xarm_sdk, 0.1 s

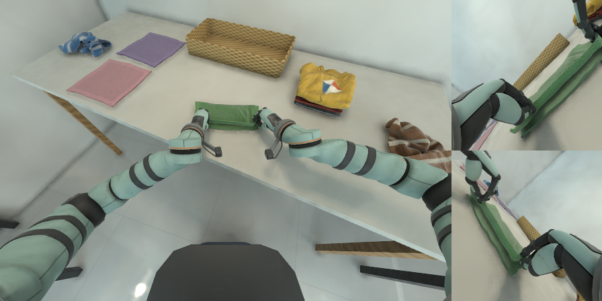R 578 -112 24, 47 22 -85, 77 37 52, 0, tips 12 40 102, 18 48 106, 4 39 101. L 579 68 24, 52 -5 -85, -85 9 -52, 0, tips 12 -43 100, 18 -40 103, 5 -48 106. Base. Head 0 45. Camera 201 -1 466, 51 0 -86, 0 -100 0
right.set_servo_cartesian([578.3, -111.7, 23.9, 148.7, 0.3, 115.7])
right.set_gripper_position(0)
right.move_thumb(12.5, 40.4, 101.5)
right.move_index(18.4, 47.9, 105.8)
right.move_middle(3.6, 38.5, 101.0)
left.set_servo_cartesian([578.9, 67.7, 24.3, -148.4, 0.4, -95.7])
left.set_gripper_position(0)
left.move_thumb(12.0, -43.3, 100.3)
left.move_index(17.6, -40.2, 103.0)
left.move_middle(5.2, -47.7, 105.7)
base.move(0.0, 0.0, 0.0)
head.move(-0.1, 44.7)

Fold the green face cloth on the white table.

right.set_servo_cartesian([574.2, -112.1, 22.2, 148.7, 0.3, 115.7])
right.move_thumb(17.0, 63.0, 87.7)
right.move_index(15.6, 24.8, 94.3)
right.move_middle(3.8, 36.5, 99.9)
left.set_servo_cartesian([574.9, 68.3, 22.7, -148.4, 0.4, -95.7])
left.move_thumb(17.1, -62.5, 88.1)
left.move_index(15.7, -26.1, 94.4)
left.move_middle(4.0, -35.6, 99.2)
base.move(0.1, 0.1, 0.0)
head.move(0.1, 44.6)
